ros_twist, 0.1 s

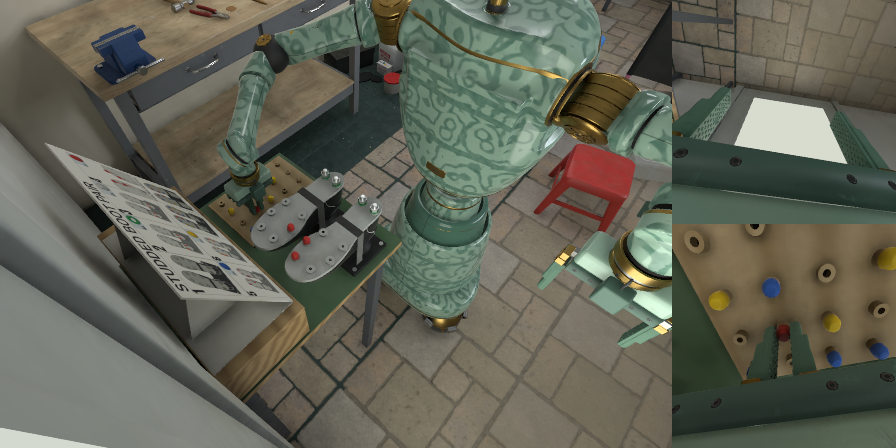R 543 -281 24, 0 0 -100, -100 -5 0, 15. L 407 412 307, 0 0 -100, 0 100 0, 110. Base. Camera 804 332 830, -38 -43 -82, -73 69 -2

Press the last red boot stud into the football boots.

right_twist: {linear: {x: 0.004, y: 0.000, z: 0.009}, angular: {x: 0.00, y: 0.00, z: 0.00}}
right_gripper: {position: 0.000}
left_twist: {linear: {x: 0.000, y: 0.000, z: 0.000}, angular: {x: 0.00, y: 0.00, z: 0.00}}
left_gripper: {position: 0.110}
cmd_vel: {linear: {x: 0.000, y: 0.000}, angular: {z: 0.00}}
